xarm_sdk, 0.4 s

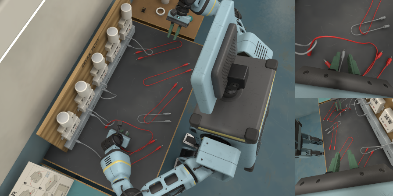R 399 -304 282, 4 63 -78, 100 -7 0, 24. L 447 217 56, -3 -51 -86, -100 8 -1, 24. Base. Camera 219 489 1446, 13 -34 -93, -92 -39 1
right.set_servo_cartesian([399.0, -303.9, 282.3, 179.8, -38.9, 86.3])
right.set_gripper_position(184)
left.set_servo_cartesian([447.4, 216.7, 56.0, -179.1, -30.5, -94.9])
left.set_gripper_position(184)
base.move(0.0, 0.0, 0.0)

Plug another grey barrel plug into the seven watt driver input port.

right.set_servo_cartesian([398.8, -304.0, 282.1, 179.8, -38.9, 86.3])
left.set_servo_cartesian([446.5, 214.1, 19.4, -179.2, -30.5, -93.7])
